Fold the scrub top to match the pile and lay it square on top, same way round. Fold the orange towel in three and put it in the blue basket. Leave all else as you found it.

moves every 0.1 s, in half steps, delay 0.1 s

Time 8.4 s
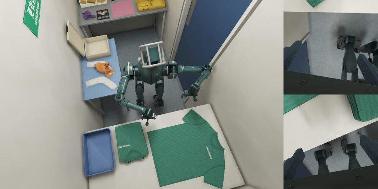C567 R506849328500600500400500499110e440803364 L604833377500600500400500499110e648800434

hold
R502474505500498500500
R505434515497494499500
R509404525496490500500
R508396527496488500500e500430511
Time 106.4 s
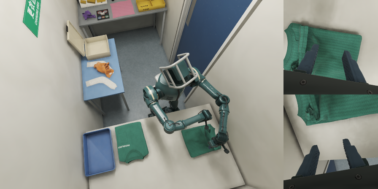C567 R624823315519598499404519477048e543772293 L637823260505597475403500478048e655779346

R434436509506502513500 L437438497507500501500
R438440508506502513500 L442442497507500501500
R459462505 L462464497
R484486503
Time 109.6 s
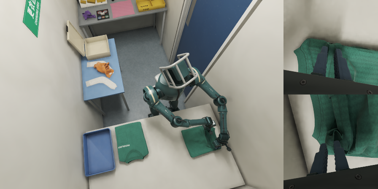C567 R657866307539591489410535472014e562798308 L666866259508593464402500478014e662800353

R502526499 L500524500
R500526500 L501524502
R502524499 L502522499
R502524499 L503522501
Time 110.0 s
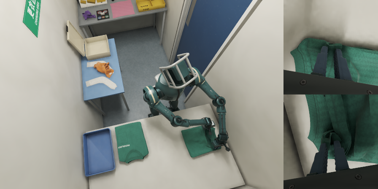C567 R658871307539591489411535472014e563801310 L666871259508593464402500478014e661803353

R502524499 L500522500
R500516500 L500514500
hold
R499504498
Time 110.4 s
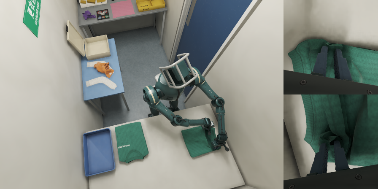C567 R658875307539591489411535472014e564804312 L667874259508593463402500478014e660805352

hold
R500496500 L499498503
R496466502 L498470501
R491434504500500500504 L498438501500500500504e519462505
R484420507501506502500 L496422502502504499500
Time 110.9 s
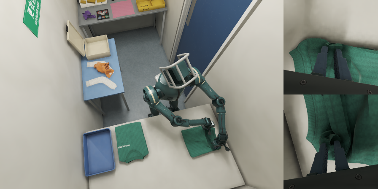C567 R657870307539591489411535472014e563802311 L666870259508593464402500478014e661804353

R474424511504512505509 L497428508505510498508
R464434514506516508500 L496438511507516497500
R456438515506520508506 L497440512507518495506
R445444518506522508500 L496444515507520495500
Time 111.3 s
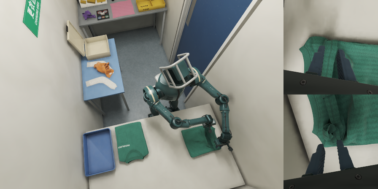C567 R651855309535593488407532481029e559792305 L666855261507594466401503486029e664796354

R433448521506522508507 L497448517507520495507
R420452522507522510500 L495454519509520496500
R413458525507522510506 L494458522509520496506
R403464528507522510500 L494466527508520494500
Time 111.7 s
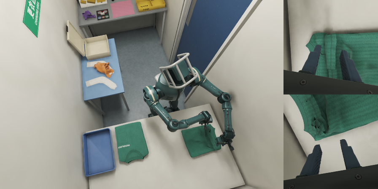C567 R637845314527595487404527498042e552783298 L665845265506595470400507501042e667790356

R403472528506520508500 L494474527507518495500
R434484518503514507500 L497484517
L501494506502504499500
hold
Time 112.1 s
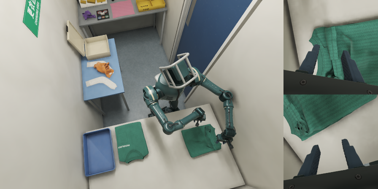C567 R621840318521597487403522510044e542777292 L664840269506596473401509511044e670787359

R500502500
L497500499
Le499492498
hold
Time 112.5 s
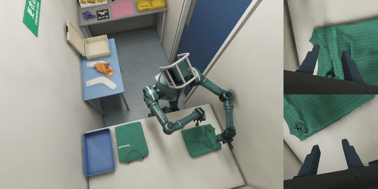C567 R621840318520597487403522510044e542777292 L664840269506596473401509512044e670787359

B500499496
B501497484
B502493466
R499500498 B502489449
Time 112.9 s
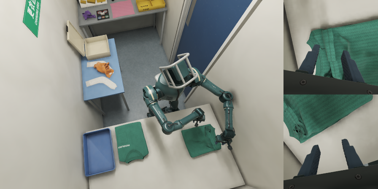C567 R618840316520597486403522513044e540777292 L660840266505596473401509514044e668786356

B502486438
B502486432
B503486431
B503487436
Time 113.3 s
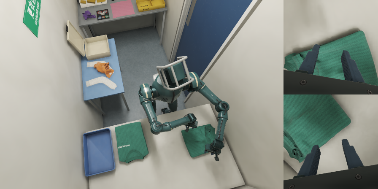C567 R598840303517597483407522530044e519777293 L629840246500596473406509532044e656786335

B502489447
B501492462
B501496479
hold
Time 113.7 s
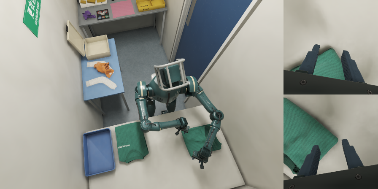C567 R580840295515597481412522543044e499777297 L604840234497596473411510545044e641786317

hold
hold
hold
hold
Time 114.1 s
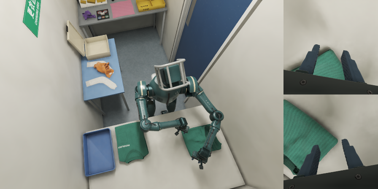C567 R581840295515597481412522543044e498777297 L604840234496596473411509545044e640786315

hold
R500500500500502500500 L501500502500502500500
R499502503505514496500 L504500505502514495500
R500506504508528494500 L506502508504528489500
R501508506511534491500 L506504508505534487500
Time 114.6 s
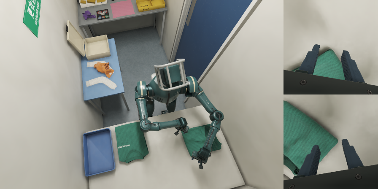C567 R580840295515597481414522546044e498777297 L604840234497596473413510548044e640786316

R501508506511536491500 L507504510507536486500
R499508507511536491500 L507504510506536484500
R501510506512536493500 L507506510504536485500
R500510504511536491500 L506508508505534487500
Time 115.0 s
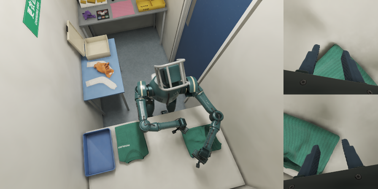C567 R580842296517597485430522568044e496780297 L605841236500598478430516569044e639786315

R502510504511536491500 L508508508505534487500
R502510504511534491500 L506508508505536487500
R502512504512534493500 L507508510505536487500
R500512504510536493500 L506510508507534486500e497492497
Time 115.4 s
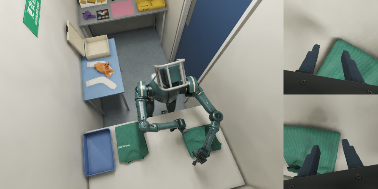C567 R581844297520597489452520585044e495783297 L607843238505598481451519585044e639786315

R502512504509536491500 L503510507507534486500
R501512502511536491500 L503508507505536487500
R501512502511534491500 L503510507504536485500
R503512501511534491500 L503512507504534485500
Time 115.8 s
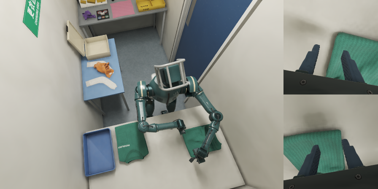C567 R581847298523597491476515596044e493786296 L608844239510598483476519595044e638785314

R503512503511536491500 L501512506505536487500
R503514501511536491500 L501512508505536487500
R503514501509536491500 L501512506507534486500
R503514501510534493500 L501512506510534487500
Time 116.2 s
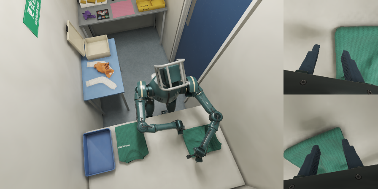C567 R581849298527596492502507600044e491790296 L608847241516597483503517599044e638785314

R504514500513534494500 L501512506510534489500
R506514499513534494500 L501514508513534490500
R506516499513534494500 L501514506513534490500
R506518499512534493500 L499516507513534490500
